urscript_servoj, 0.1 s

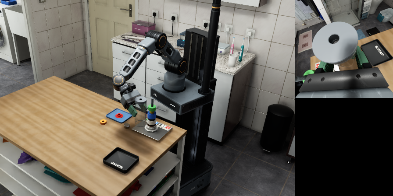R joints -13 39 85 68 67 63, 558 278 204, -7 86 -50, 100 7 -1, 57. Torso joints 551. Base. Camera 1338 1299 1001, -55 -68 -49, -79 62 3
servoj([-0.2231, 0.6807, 1.4828, 1.1859, 1.1776, 1.1039])
rq_move(100)
set_torso([0.551])
set_base([0.000, 0.000, 0.0000])

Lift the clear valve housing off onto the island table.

servoj([-0.2361, 0.7904, 1.4692, 1.2091, 1.1653, 0.9969])
rq_move(121)
set_base([0.000, 0.000, -0.0001])
